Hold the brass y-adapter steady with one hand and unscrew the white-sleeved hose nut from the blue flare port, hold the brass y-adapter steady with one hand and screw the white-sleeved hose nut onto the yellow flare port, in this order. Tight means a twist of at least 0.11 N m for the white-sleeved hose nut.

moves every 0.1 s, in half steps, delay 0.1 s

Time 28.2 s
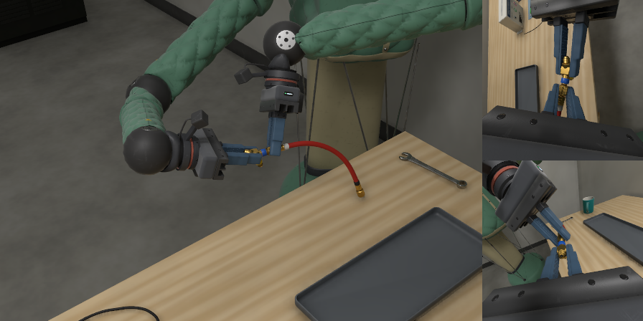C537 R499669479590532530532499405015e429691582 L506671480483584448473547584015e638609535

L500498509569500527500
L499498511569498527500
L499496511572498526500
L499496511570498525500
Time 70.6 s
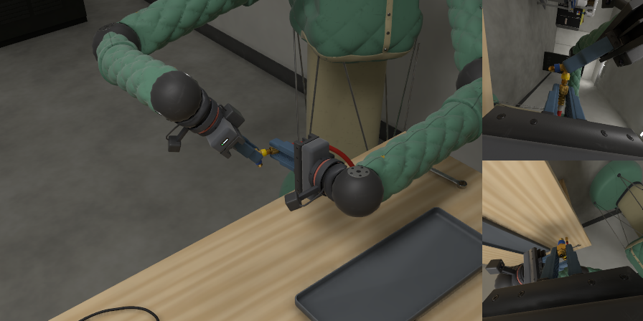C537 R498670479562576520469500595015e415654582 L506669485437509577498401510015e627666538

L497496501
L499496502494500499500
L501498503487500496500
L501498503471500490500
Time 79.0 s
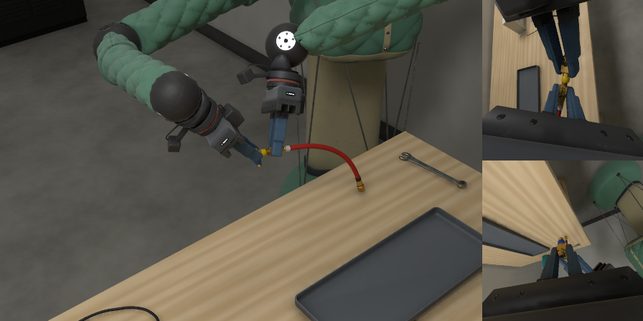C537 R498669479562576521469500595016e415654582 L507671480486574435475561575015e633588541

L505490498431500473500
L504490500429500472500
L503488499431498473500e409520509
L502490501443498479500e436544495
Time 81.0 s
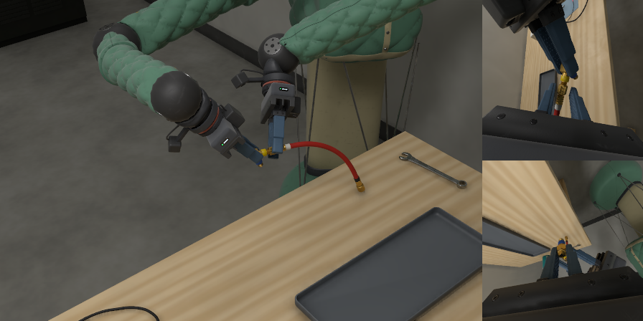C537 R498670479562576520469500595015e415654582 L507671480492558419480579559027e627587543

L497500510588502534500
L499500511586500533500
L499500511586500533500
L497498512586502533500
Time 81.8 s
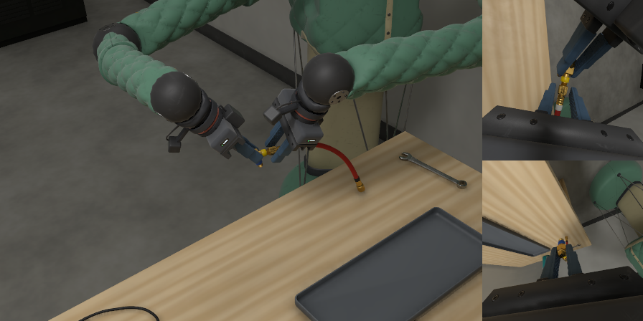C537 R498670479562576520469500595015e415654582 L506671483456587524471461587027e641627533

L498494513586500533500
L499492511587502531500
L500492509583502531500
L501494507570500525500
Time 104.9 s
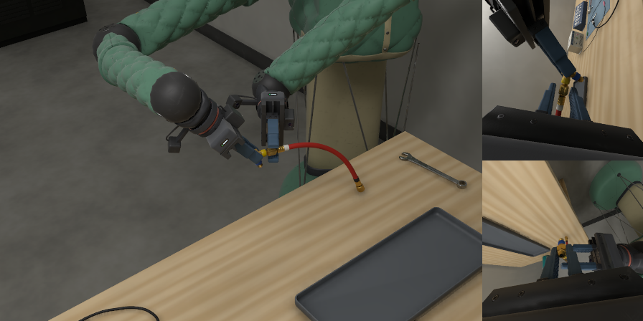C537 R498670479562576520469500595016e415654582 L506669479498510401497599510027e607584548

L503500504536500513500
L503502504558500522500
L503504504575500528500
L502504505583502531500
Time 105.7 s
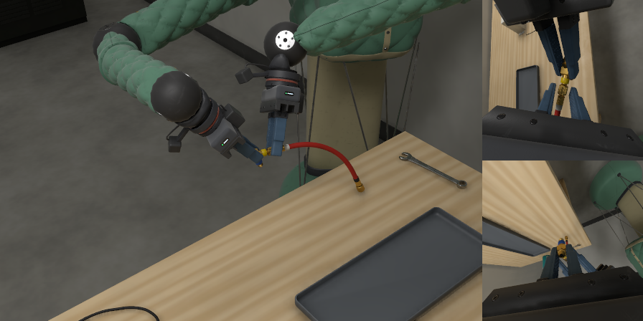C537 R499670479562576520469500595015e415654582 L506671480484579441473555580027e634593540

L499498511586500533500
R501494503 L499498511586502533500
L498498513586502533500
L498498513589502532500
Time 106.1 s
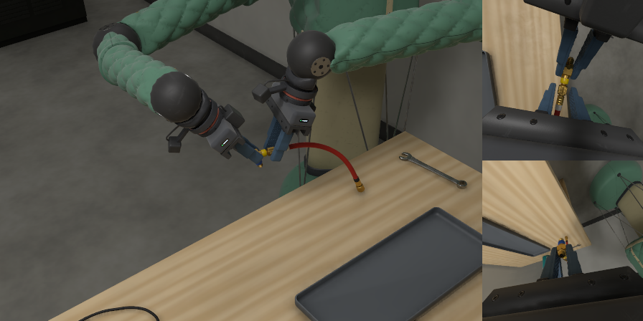C537 R498670479562576520469500595015e415654582 L505671482463593502469485594027e642614534

L498496513589502532500
L498494513586500533500
L499492511584500532500
L500492509585502530500
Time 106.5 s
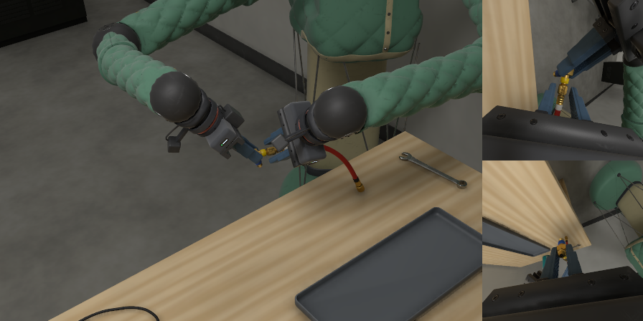C537 R498670479562576520469500595015e415654582 L505670483447570549477433571027e636639533

L499492511585502530500
L500494509572502526500
R504496502 L501494507552500521500
L501494507528500511500
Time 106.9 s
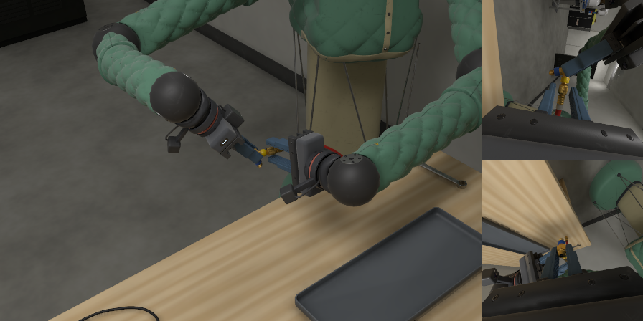C537 R498670479562576520469500595015e415654582 L505669484438518577495402518027e625659536

L504496506511500505473
hold
L500498504
hold
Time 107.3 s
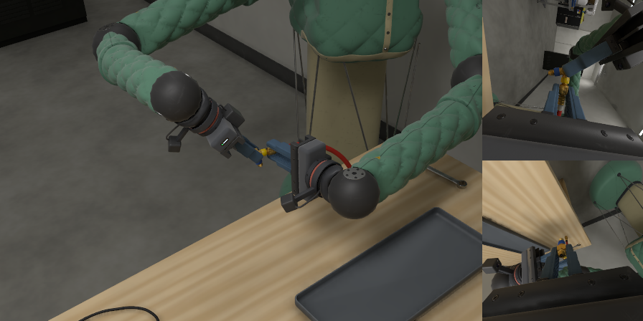C537 R498669479562576520469500595016e415654582 L505669484438509578498401510015e624664538

L500496504498500499500
L502496505489500495500
L502498505476500490500
L503500504457500483500
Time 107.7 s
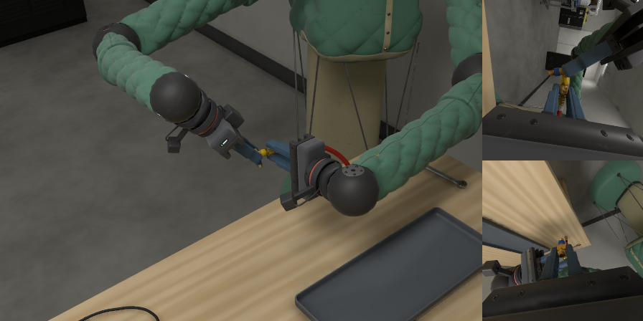C537 R498670479562576521469500595015e415654582 L505669484438514577496401515015e624663537

L501502503442500478500
L502500501432500476500
L503502499428500474500
R504496502 L504500497428500474500
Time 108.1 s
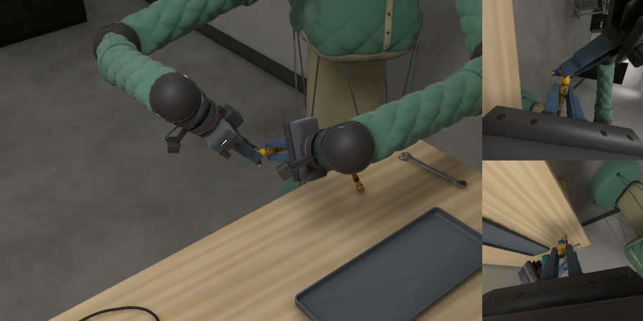C537 R498669479563575521468500595016e415654582 L505670484443553562482418554015e631651534

L504500497430500475500
L504500497430500475500
L504498497428500474500
L506496496430502475500e504410506
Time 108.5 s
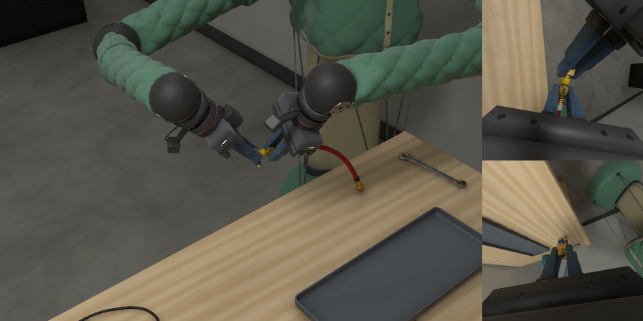C537 R498669479562575521468500595016e415654582 L505671483455586525471459587015e639631533

L504494495432502476500
L504494495430500475500
L504494495430500475500
L506492496428500474500
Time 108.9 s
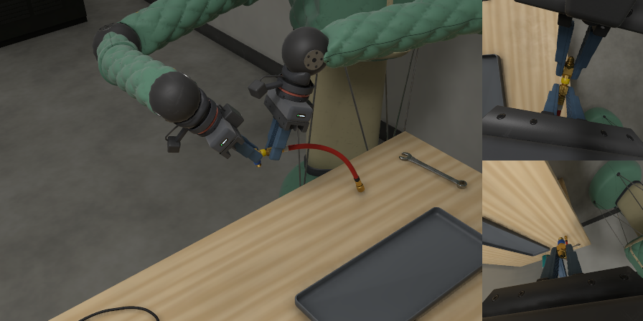C537 R498669479562575521469500595016e415654582 L505672481471593479468512594015e641610535

L504492497430500475500
L504492497430500475500
L504490497430502475500
L504490497428502474500
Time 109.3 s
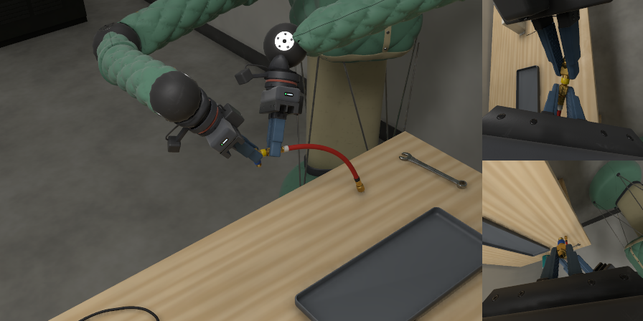C537 R498669479562576521469500595016e415654582 L506671480484578440473555579015e634591540

L505490498431500473500e406472523
L504490500429498472500e395484524
L503488499431498473500e394498522
L502490501443500479500e413514513
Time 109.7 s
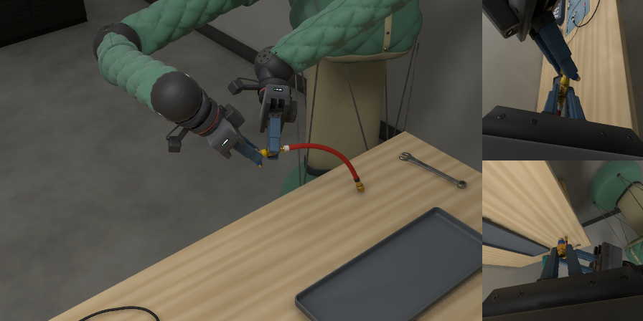C537 R498670479562576520469500595016e415654582 L506670479495535406488593535015e617582546

L504490502459500484500e445532500
L504494502478500491500e473538491
hold
hold
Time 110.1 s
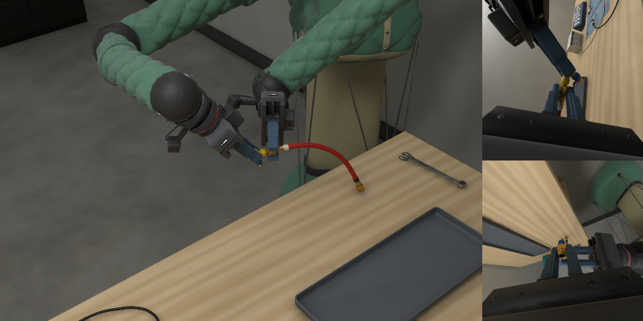C537 R498670479562576520469500595016e415654582 L506669479497511401497599511015e607583548

hold
L501496503500500500512
hold
hold
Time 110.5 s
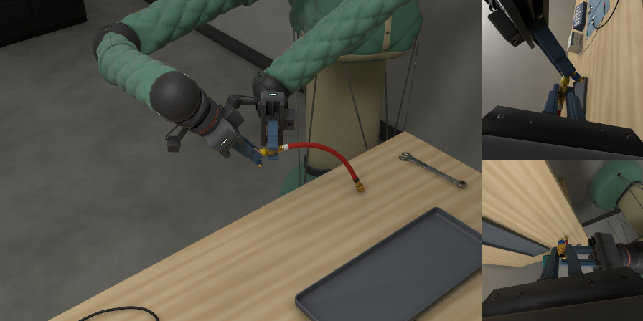C537 R498669479562576520469500595016e415654582 L506669479497510401497599510016e606583548

hold
L503498504502500501500
L503498504516500508500
L503500504535500515500
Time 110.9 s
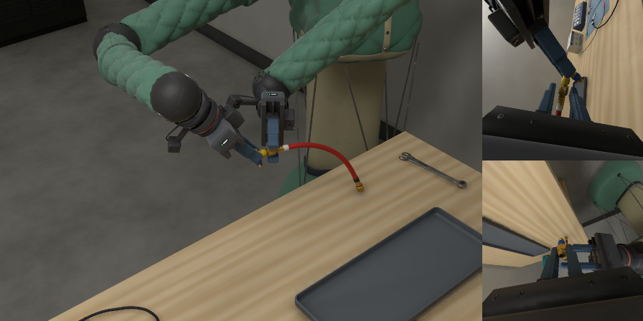C537 R498670479562576520469500595016e415654582 L506669479497511401497599511027e607583548

L503502504558500522500
L502504505575500528500
L502502505584500529500e587542471
L498502508585502530500
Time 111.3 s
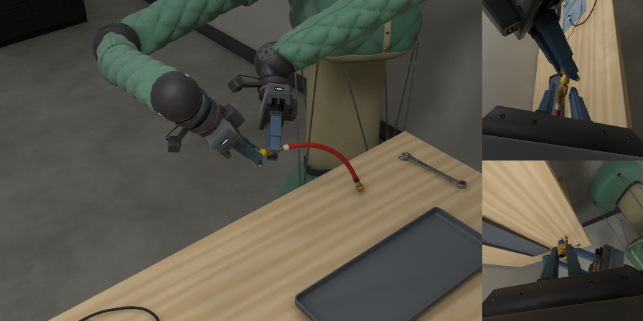C537 R498670479562576520469500595015e415654582 L506670479493552415482583552027e621585544

L497500507588502534500
L497502510588500534500
L500500509588500534500
L499500511586502533500
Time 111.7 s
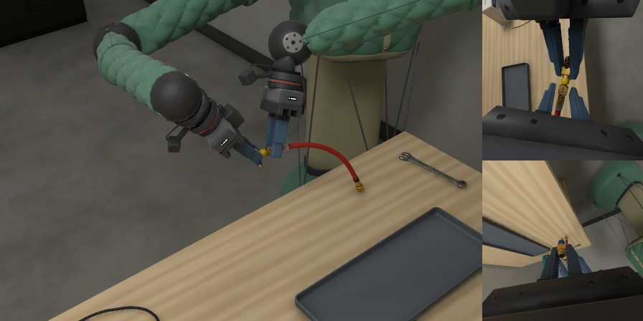C537 R498670479562576520469500595015e415654582 L505671481478589460470533590027e637597538

L499498511586502533500
L498498513587502531500
L497496512587502531500
L497496512589502532500
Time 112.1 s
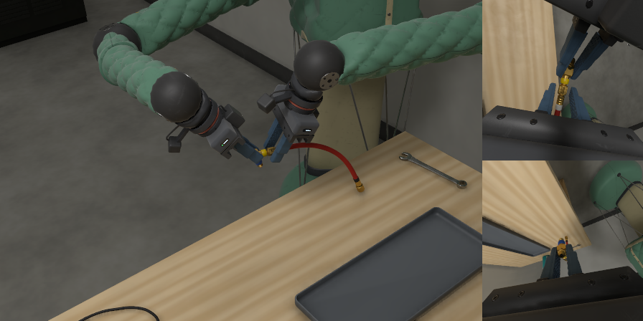C537 R498670479562576520469500595015e415654582 L505671482459589517470469590027e641621534

L498494513588500534500
L498492513588500534500
L499492511584502532500
L499492511584502532500
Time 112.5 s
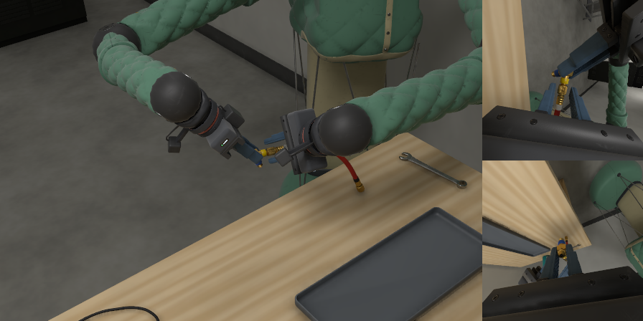C537 R498670479562576520469500595015e415654582 L505670483444559558480422560027e633645534

L500492509570502525500
L503494508553502519500
L501494507528500511500
L502498505511500505473
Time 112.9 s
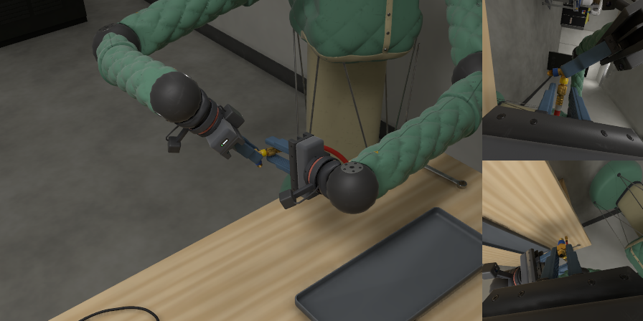C537 R498670479562576520469500595015e415654582 L505669484438514577496401515027e624662537

hold
hold
hold
L503498504498500499500
L503498504489500495500
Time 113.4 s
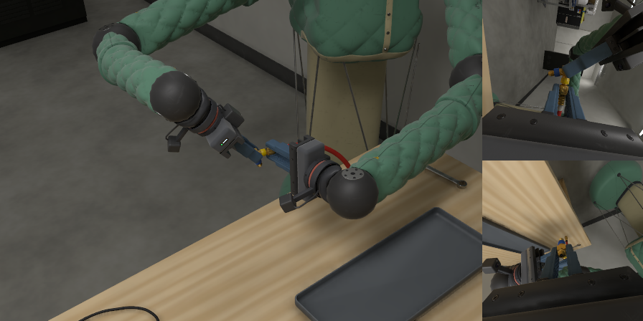C537 R498670479562576520469500595015e415654582 L505669484438509578498401510015e623664538

L503498504476500490500
L502498505457500483500
L503500504442500478500
L504502502432500476500
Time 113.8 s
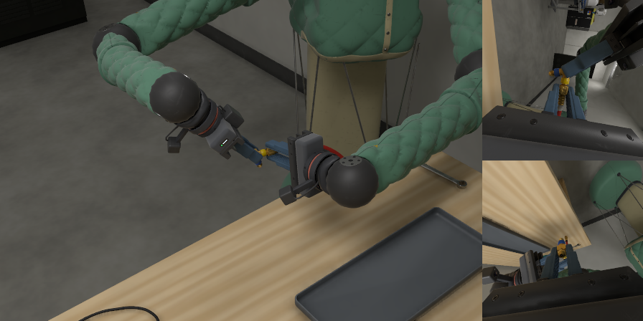C537 R498670479562576520469500595016e415654582 L505669484439521576494403521015e626659536

L503502499428500474500
L504502497430500475500
L504500497430500475500e516412494
L505500498428500474500
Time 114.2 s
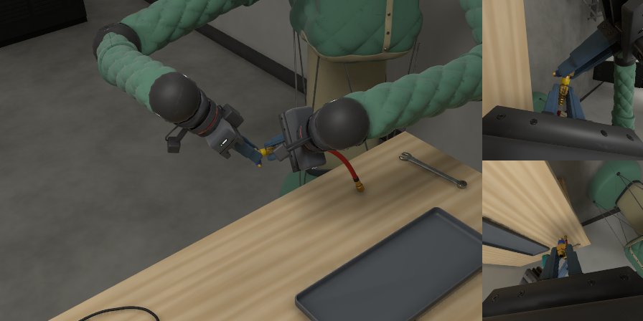C537 R498669479563575521469500595016e415654582 L505671483447568551477431568015e635641533

L505498498430500475500
L504498497430500475500
L504496495430502475500
L504494495430502475500
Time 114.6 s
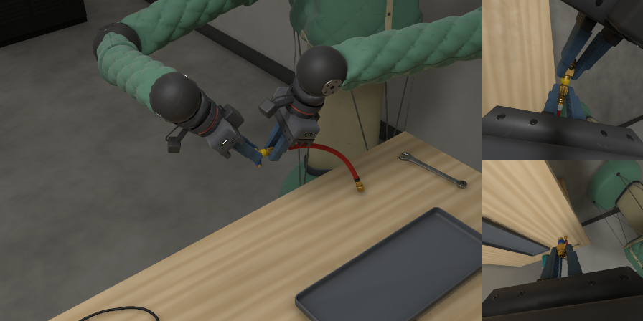C537 R498669479562575521468500595016e415654582 L505671482461592508469478593015e641620534

L504494495428500474500
L504492497430500475500
L505492498430500475500
L505492498430500475500
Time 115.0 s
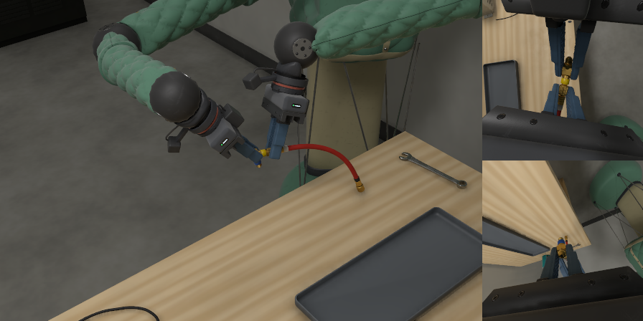C537 R498669479562576520468500595016e415654582 L505671481477589461470532590015e639599538

L506492496428500474500
L504492497431500473500
L504492497431498473500e405474523
L504490497429498472500e393484524
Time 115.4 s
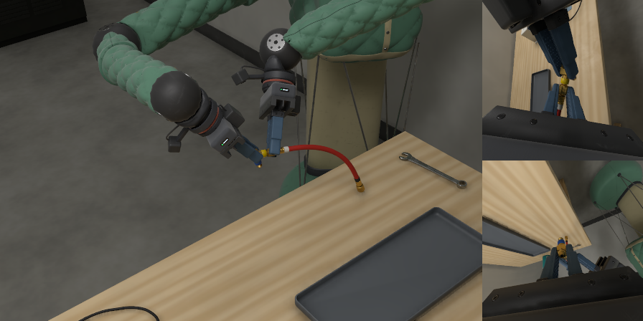C537 R498670479562576520469500595016e415654582 L506670480488566426477571567015e627585543

L504490497431500473500e394498522
L503490499443500479500e413516513
L504492502456500485500e444534502
L504492502477500493500e472536493
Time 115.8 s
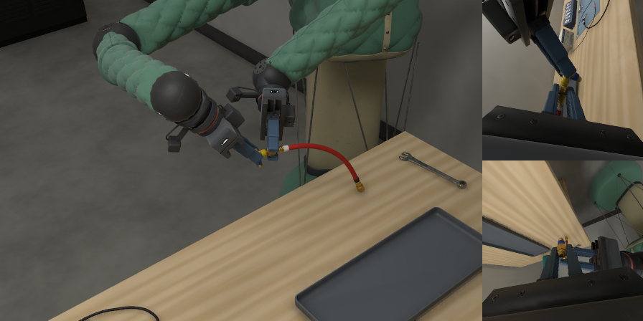C537 R498670479562576520469500595016e415654582 L506669479497520402493598520015e608581549

Le486526493
L504494502498498499500
hold
hold
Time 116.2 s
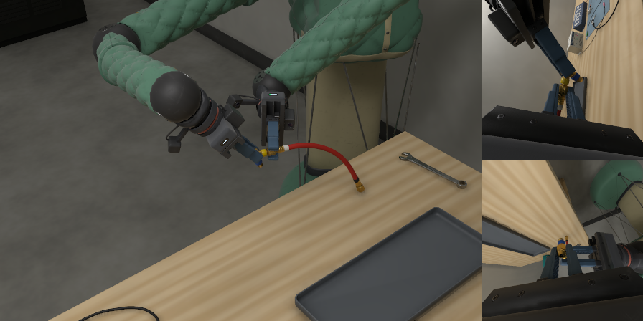C537 R498669479562576520469500595016e415654582 L506669479497510401496599510015e606583549

hold
hold
L504496502500500500512
hold
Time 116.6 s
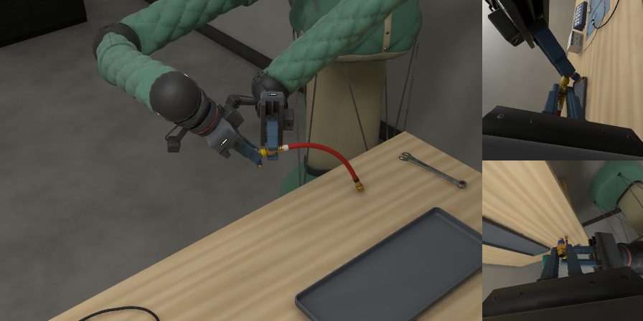C537 R498669479562576520469500595016e415654582 L506669479498510401497599510015e606583549

hold
hold
L501498503502500501500
L501498503515500505500
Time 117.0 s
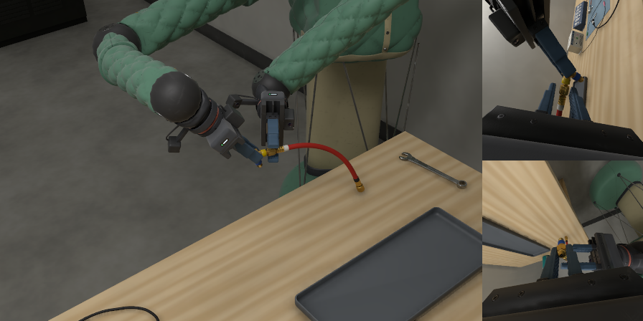C537 R498670479562576520469500595016e415654582 L506669479498510401497599510027e606583549

L503500504532500511500
L504500502552500521500
L503504504566500525500
L502502505575500528500
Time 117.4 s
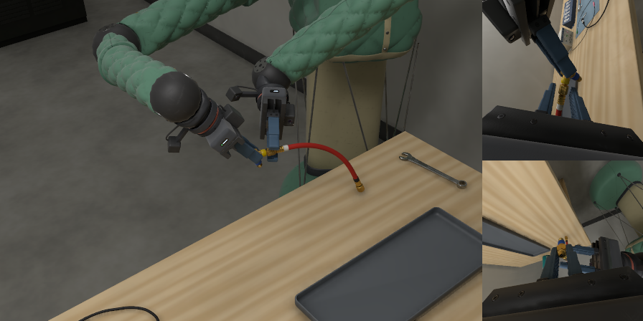C537 R498670479562576520469500595015e415654582 L506670479496531405490594531027e614583546

L498502508577502529500
L498502508579502530500
L498502508579502530500
L498502508579502530500
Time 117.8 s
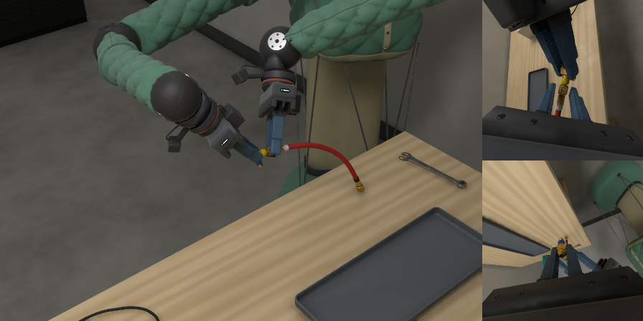C537 R498670479562576520469500595015e415654582 L506671480487574434475562575027e632591541

L498500508579500530500
L499500511579500530500
L498498513579502530500
L499498511579502530500
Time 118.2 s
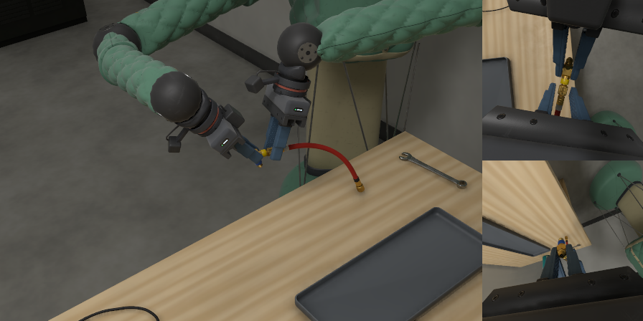C537 R498670479562576520469500595015e415654582 L505671481470594483468508594027e641609535

L499496511579500530500
L499496511577500529500
L499494511575502528500
L500496509564502524500
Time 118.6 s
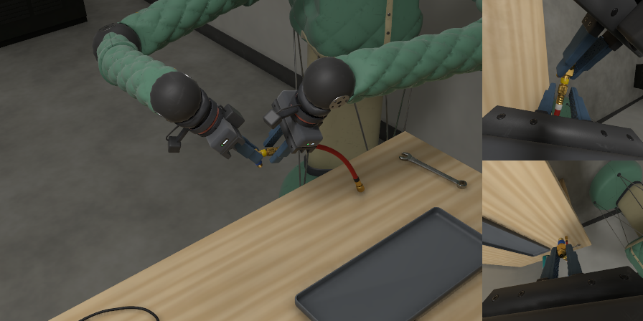C537 R498670479562576520469500595015e415654582 L505671482455585527471457586027e639632533

L501496507545500517500
L501496507524500510500
L499494506508500502473
L500496504
